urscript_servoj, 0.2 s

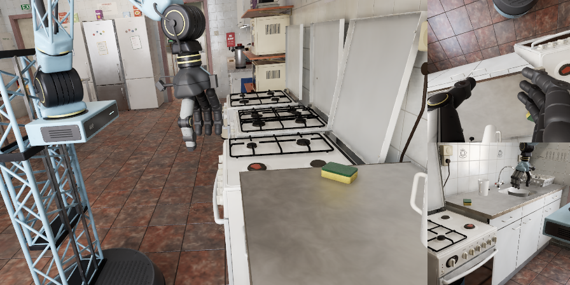R joints 46 26 17 106 -10 47 -96, 606 -338 224, 4 -2 -100, 30 95 -1, 94, tips 0 -61 176, 30 56 178, 0 56 178, -30 56 178. Torso joints 612. Camera 689 -1080 467, -6 94 -34, 100 4 -8
servoj([0.7966, 0.4540, 0.3048, 1.8447, -0.1786, 0.8191, -1.6729])
rq_move(98)
set_thumb([0.000, -0.061, 0.176])
set_index([0.030, 0.056, 0.178])
set_middle([0.000, 0.056, 0.178])
set_ring([-0.030, 0.056, 0.178])
set_torso([0.612])

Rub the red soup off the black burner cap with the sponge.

servoj([0.6895, 0.5307, 0.2772, 1.7496, -0.2029, 0.8194, -1.5262])
rq_move(108)
set_thumb([0.000, -0.060, 0.176])
set_index([0.030, 0.055, 0.178])
set_middle([0.000, 0.055, 0.178])
set_ring([-0.030, 0.055, 0.178])
